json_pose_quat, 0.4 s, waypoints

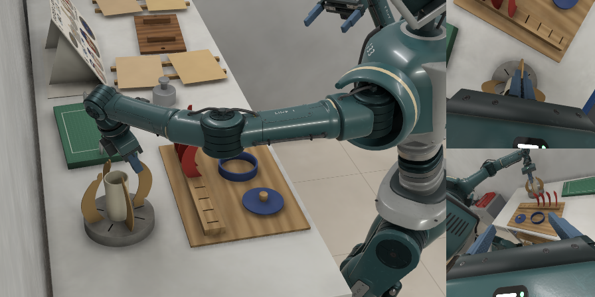R 330 -193 347, 14 93 -34, 96 -21 -19, 110. L 534 388 156, -18 -30 -94, -87 50 0, 3. Base. Camera -306 1463 1161, 40 -71 -57, -86 -51 3
{"right": {"position": [0.330, -0.193, 0.347], "rotation": [0.418, -0.670, -0.469, -0.396], "gripper": 0.110}, "left": {"position": [0.534, 0.388, 0.156], "rotation": [0.155, 0.493, -0.851, 0.087], "gripper": 0.003}, "base": [0.000, 0.000, 0.000]}

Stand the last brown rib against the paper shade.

{"left": {"position": [0.534, 0.388, 0.146], "gripper": 0.000}}
